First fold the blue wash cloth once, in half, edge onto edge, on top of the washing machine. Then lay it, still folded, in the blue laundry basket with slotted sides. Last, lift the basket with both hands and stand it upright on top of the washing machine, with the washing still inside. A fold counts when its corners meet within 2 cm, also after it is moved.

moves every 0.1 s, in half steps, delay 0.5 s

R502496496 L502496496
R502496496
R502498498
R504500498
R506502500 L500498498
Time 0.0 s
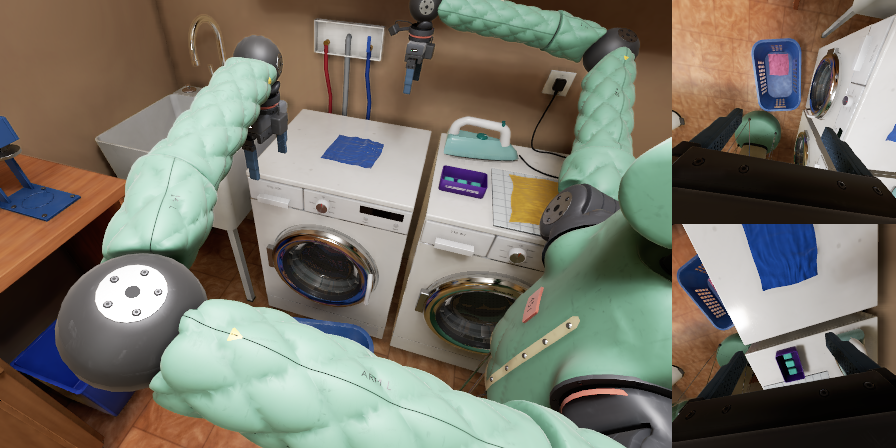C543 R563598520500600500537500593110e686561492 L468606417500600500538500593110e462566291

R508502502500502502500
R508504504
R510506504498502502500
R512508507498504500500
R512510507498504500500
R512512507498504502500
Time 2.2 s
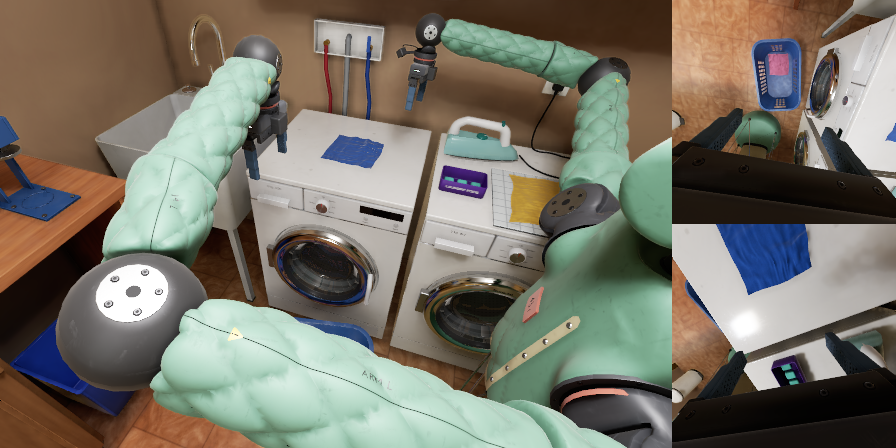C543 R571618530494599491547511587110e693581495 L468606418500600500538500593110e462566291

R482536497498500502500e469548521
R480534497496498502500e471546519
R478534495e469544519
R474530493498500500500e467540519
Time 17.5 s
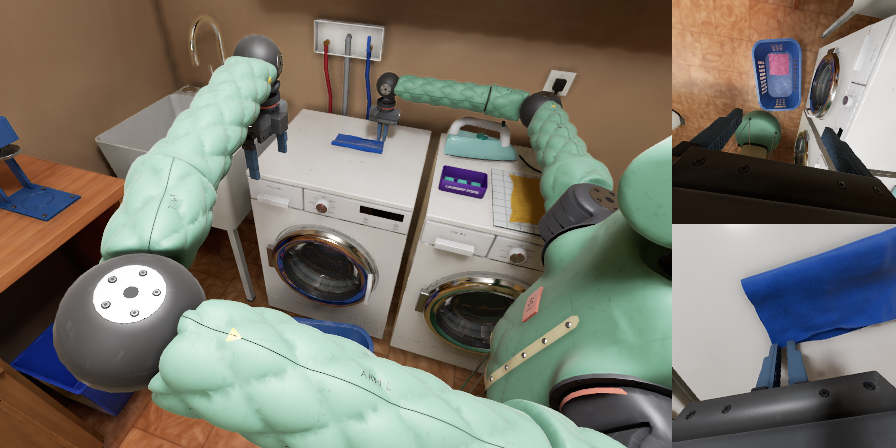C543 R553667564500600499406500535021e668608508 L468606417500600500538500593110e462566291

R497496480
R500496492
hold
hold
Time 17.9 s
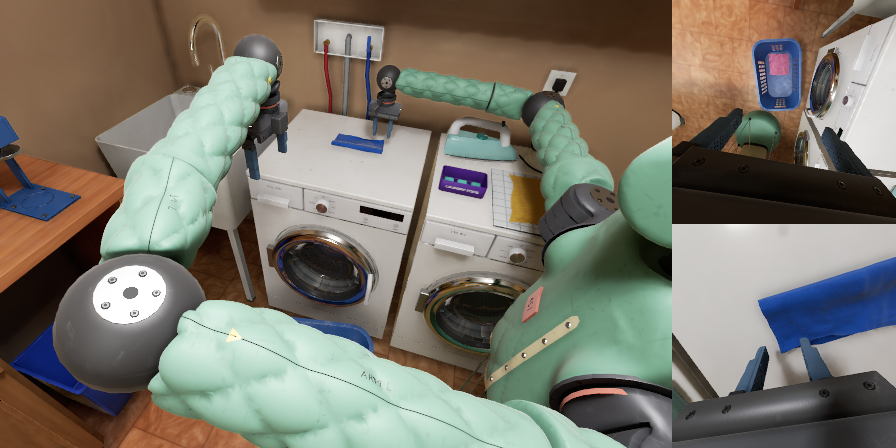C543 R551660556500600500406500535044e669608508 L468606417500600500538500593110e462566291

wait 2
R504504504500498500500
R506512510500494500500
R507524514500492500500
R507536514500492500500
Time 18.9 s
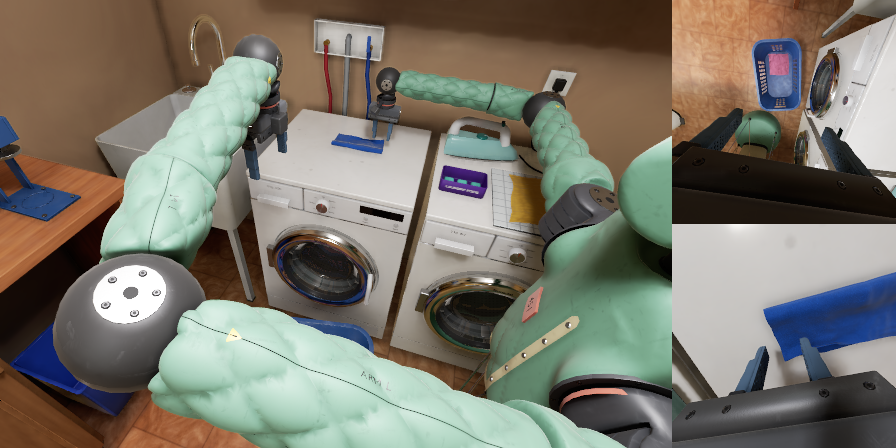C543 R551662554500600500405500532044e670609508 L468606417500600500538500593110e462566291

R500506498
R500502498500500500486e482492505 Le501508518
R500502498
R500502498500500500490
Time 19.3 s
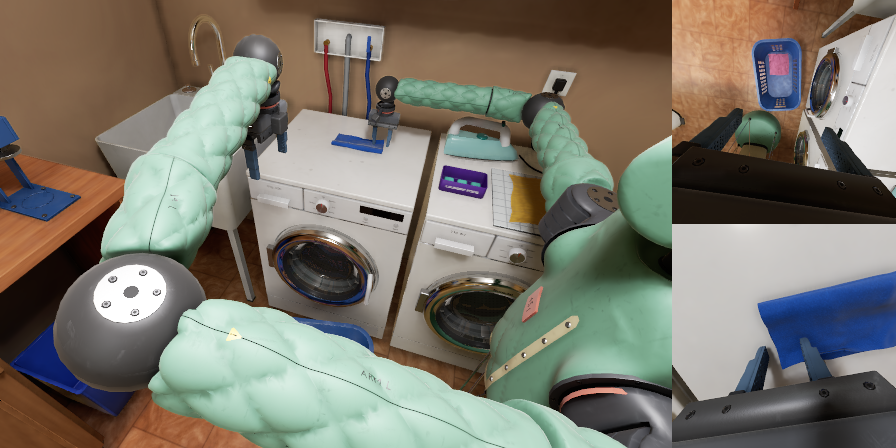C543 R552671556500600499404500529044e669609508 L468606417500600500538500593110e462566291

R498502498
R500502498500500498493
R498502498
hold
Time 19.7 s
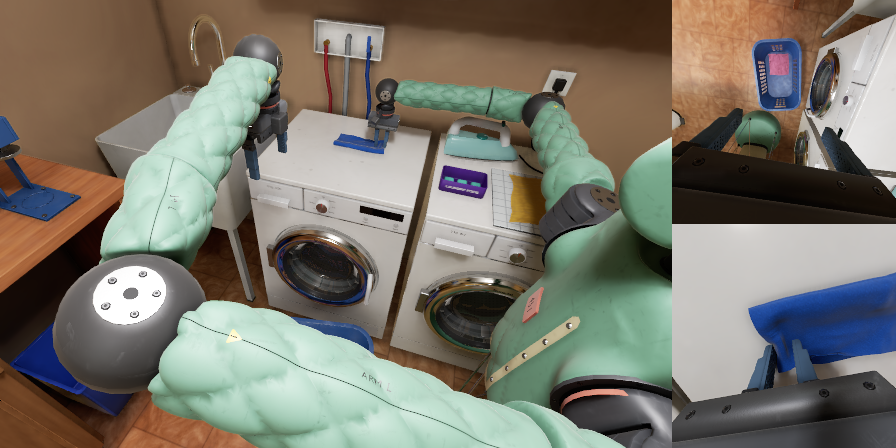C543 R552672556500600500404500529024e669609508 L468606417500600500538500593110e462566291

R500502500
R498502500
hold
R498502498
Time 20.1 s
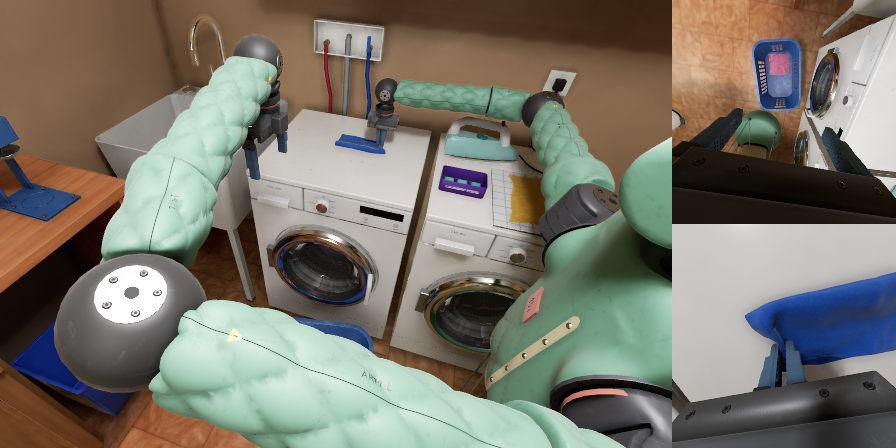C543 R551672556500600500404500529007e669609508 L468606417500600500538500593110e462566291

hold
hold
hold
R500490498
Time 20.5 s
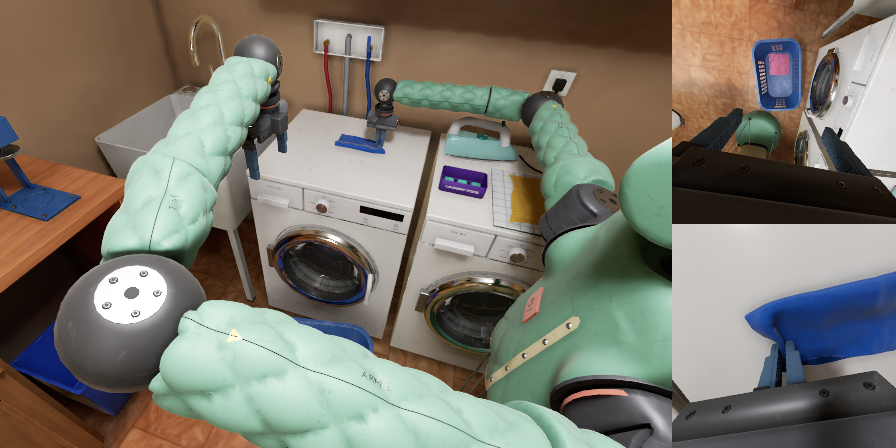C543 R551672557500600500404500529007e668608508 L468606417500600500538500593110e462566291

R496472500
R490442500
R484414499
R476400501
R468400503
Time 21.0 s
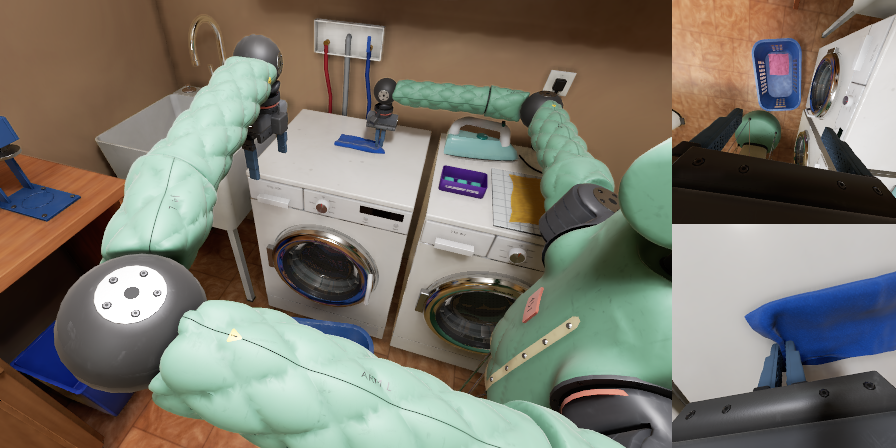C543 R550671557500600500404500529007e668608508 L468606417500600500538500593110e462566291

R458402502
R452406504e429464511 L500498498
R448410506e426460509
R446410506e422460507
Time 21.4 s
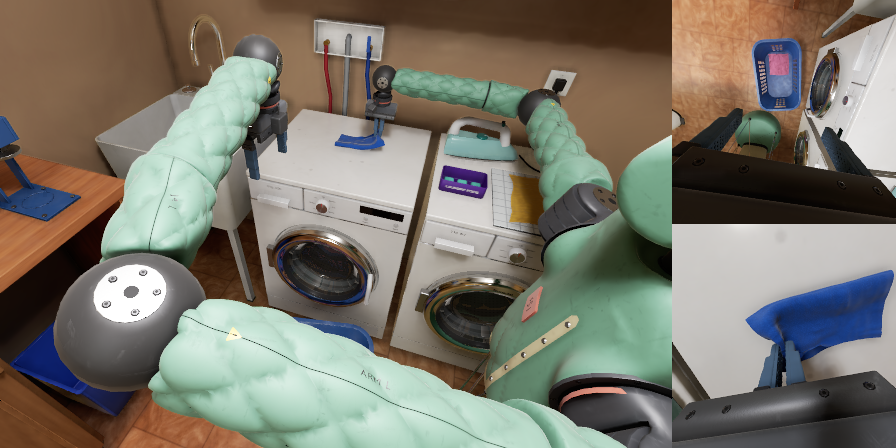C543 R547658557500600500404500529007e666607509 L468606417500600500538500593110e462566291

R450414504500500500500
R454420502
R468444501
R480464499
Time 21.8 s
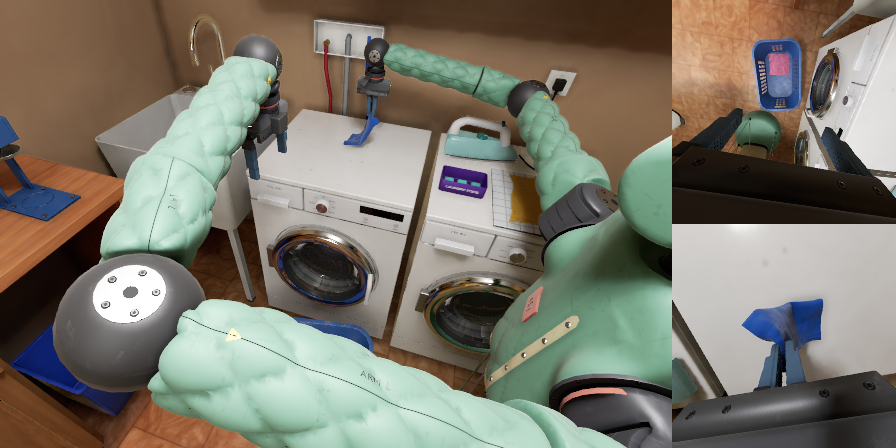C543 R538638559500600500404500529007e656601511 L468606417500600500538500593110e462566291

R492480500
hold
hold
hold
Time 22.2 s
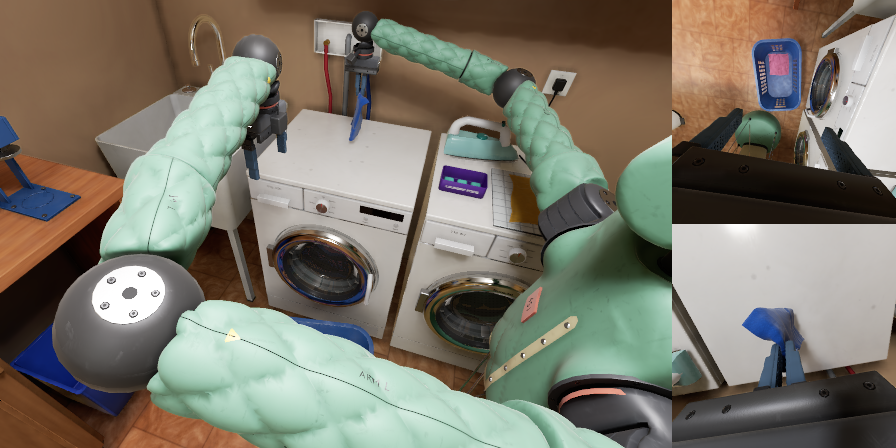C543 R527621560500600500404500529007e642593511 L468606417500600500538500593110e462566291

R500496496
hold
hold
hold
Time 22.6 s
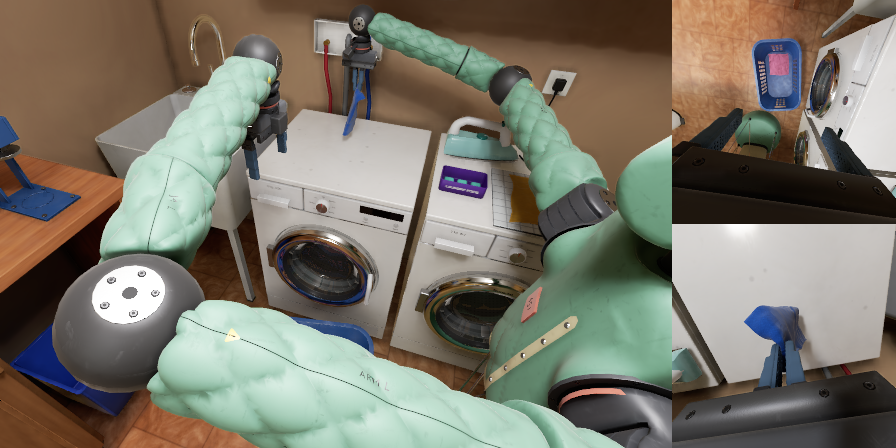C543 R525618561500600500404500529007e639592511 L468606417500600500538500593110e462566291

hold
hold
hold
hold
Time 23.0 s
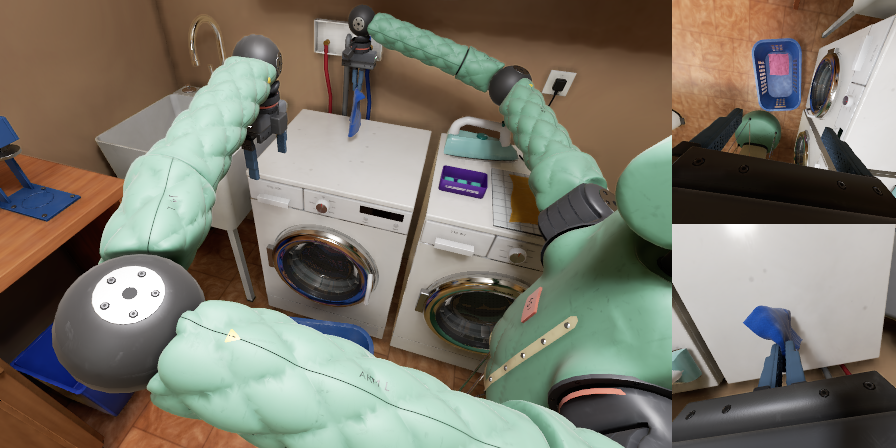C543 R525618561500600500404500529007e639592511 L468606417500600500538500593110e462566291

hold
hold
hold
hold
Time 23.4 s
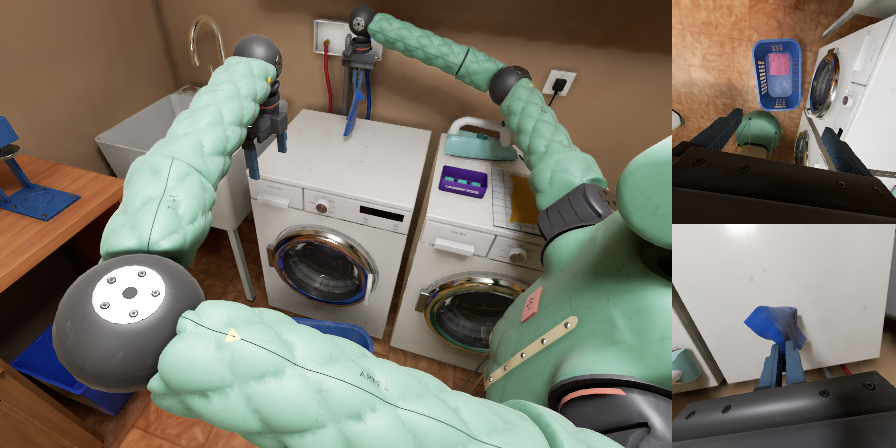C543 R525618561500600500404500529007e639592511 L468606417500600500538500593110e462566291

hold
hold
hold
hold
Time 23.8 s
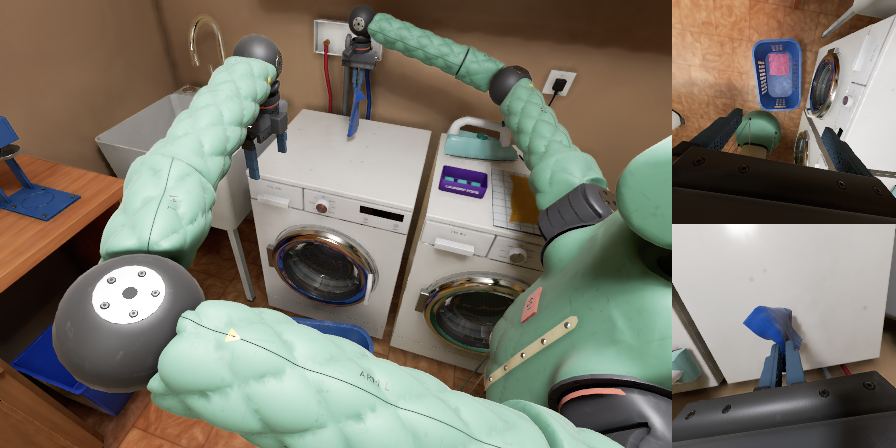C543 R525618561500600500404500529007e639592511 L468606417500600500538500593110e462566291

hold
hold
R502494494 L502498496
R501492486 L502506492
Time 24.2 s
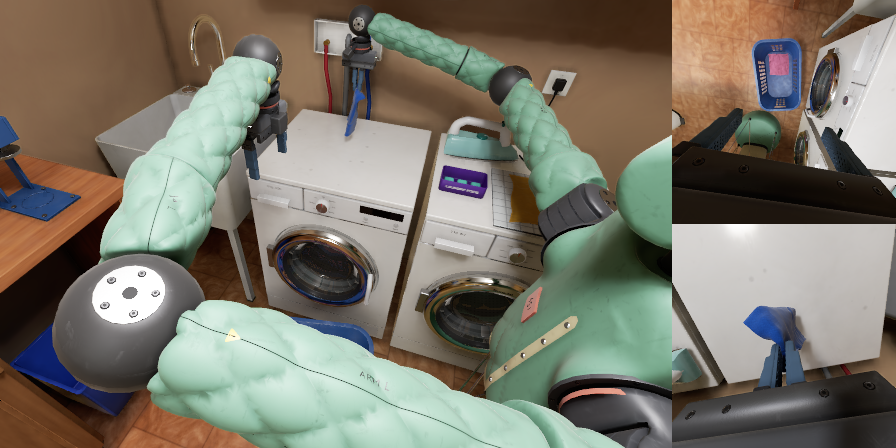C543 R525618561500600500404500529007e639592511 L468606417500600500538500593110e462566291

R495490474 L503516486502498500500
R488486449 L501534474
R483482427500498500500e488492499 L502554464502498500495
R474480403502496500500e486490499 L504574456504496500500
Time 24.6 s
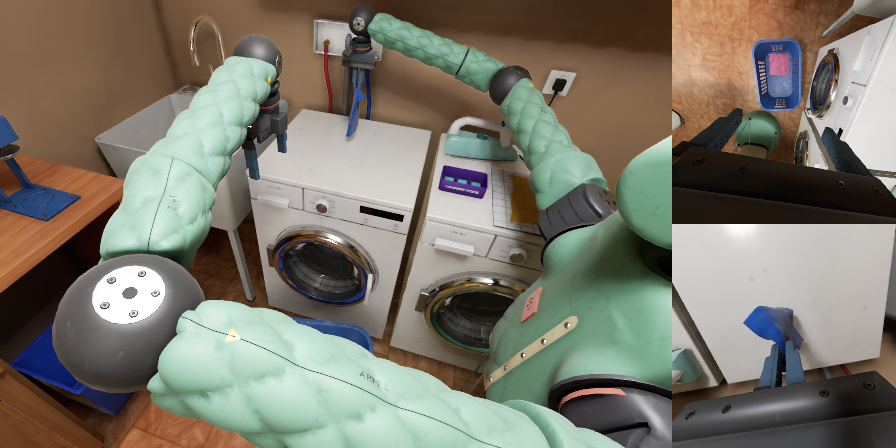C543 R525618561500600500404500529007e639592511 L468606417500600500538500593110e462566291

R467482388502496500500e480490499 L506582452504494498492
R461488376500496500500 L506594448504494498500
R459494378500496500500 L506594450504496498500
R455502378500496500500 L508596450504496498500e486554461
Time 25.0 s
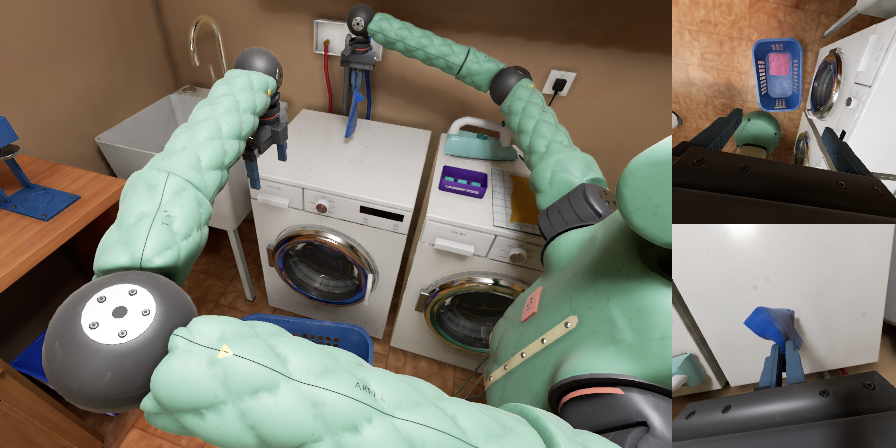C543 R523617553500600500404500529007e639592511 L468612414500600500537500593110e461568287

R451508378500496500500 L508596452504494500495
R451512380500496500500e442486497 L510594452504494500500
R449516380e436482495 L512596454502496498497
R449522382500496500500e428484493 L512596456504496498500
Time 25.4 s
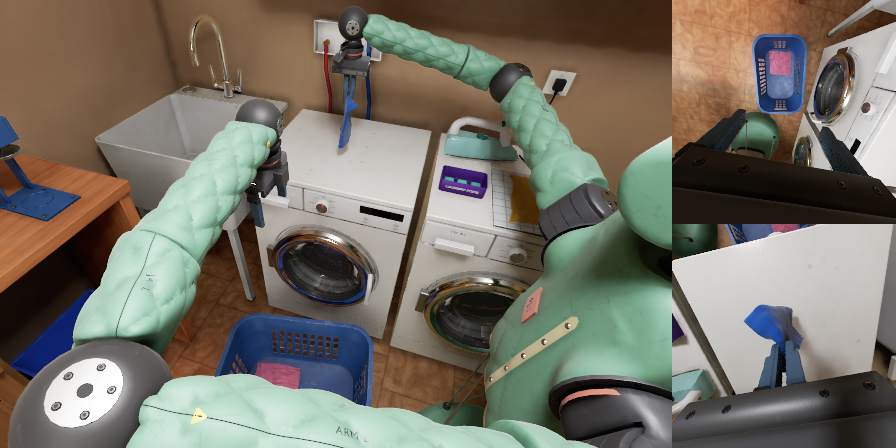C543 R515614529500600502403500526007e638590511 L469632403501600504533496594102e456578276

R449528386e428492493 L512596458504494498500
R447534388500496500500e420494490 L514596459
R447538388500496500500e413492486 L514598459502496500495
R447544390500496500500e411498484 L516602461504496500500
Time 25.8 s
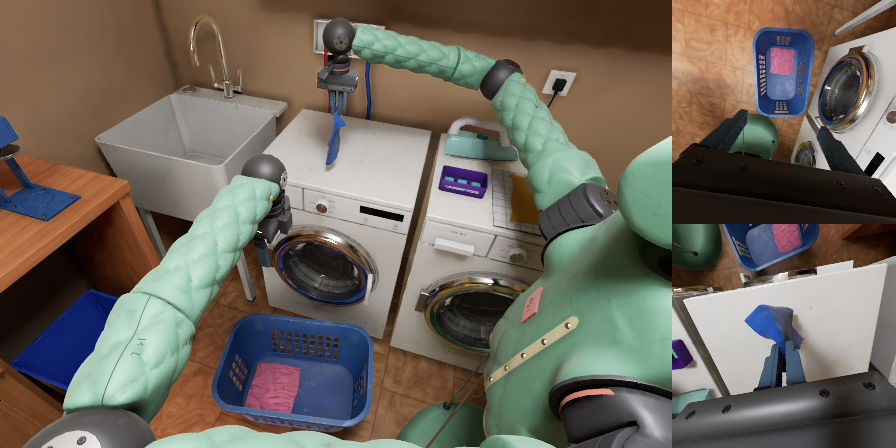C543 R505617503500600502403500523007e630588511 L471653393501600506529494595094e454589265

R449546394500496500500e411502482 L514600461504496498500
R447554394500496500500e403506478 L518602461504496498500
R447558396e403512476 L518604461504494500495
R450562402500498500500e405512472 L518602463504494500500
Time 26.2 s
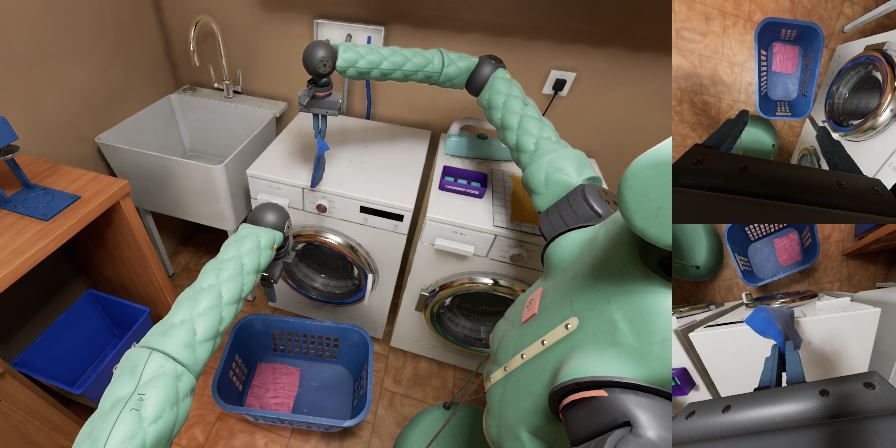C543 R493624478501600503402500520007e616584509 L474676384502600508526491596089e452601257

R450568404500496502500 L522606465
R450574408502496502500 L520608465502496498500
R454578412e404530462 L520608465504496498495
R454584414500496500500e404532458 L522614465504496500500
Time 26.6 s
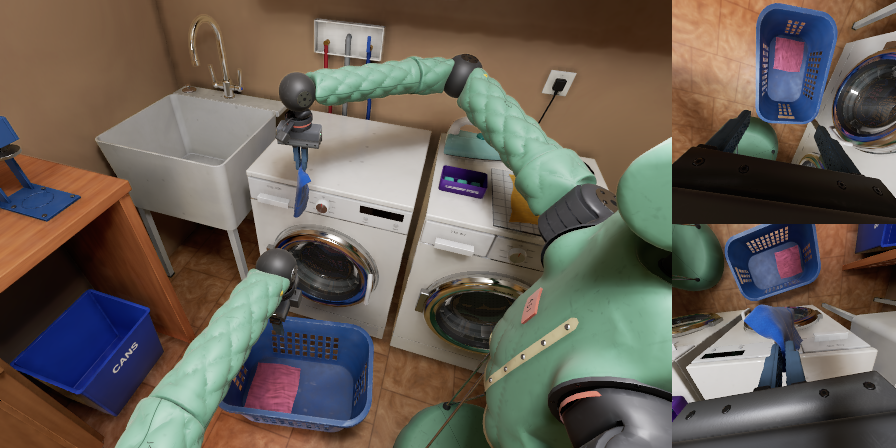C543 R481636454501600504402500517007e598583505 L477699376502599511523488597084e453614250

R457586422e412540458 L523610467504496500500
R461596426500498500500e414550456 L525614467504496498500
R463598432e418554454 L523612469504496498495
R465604434500498502500e424560455 L525616469502496500500
